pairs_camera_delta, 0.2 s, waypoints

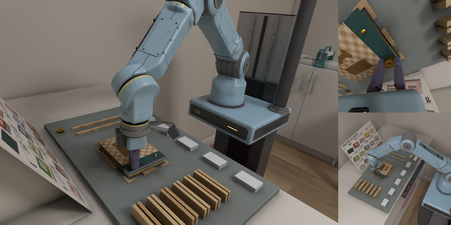R -84 124 573, -7 91 41, 37 40 -84, 21. Base. Camera 410, 6 -91 -41

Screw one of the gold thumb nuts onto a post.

position x=-6 y=+0 z=-1 rotation rx=-2.1 ry=+26.5 rz=+11.5 grip=-7 | base forward=+0 left=+0 turn_left=+0.0
